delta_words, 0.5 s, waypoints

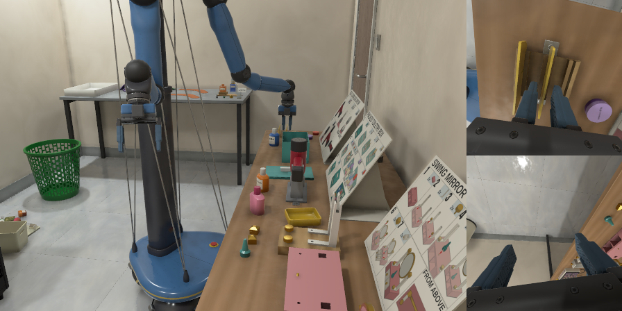R -270 325 1065, 5 90 -43, 99 2 15, 94. L 286 527 2072, 0 100 0, 98 0 -17, 24. Base. Camera 1336, 0 31 95, 100 1 0

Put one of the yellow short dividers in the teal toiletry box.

L right 0 close 24 B500500500
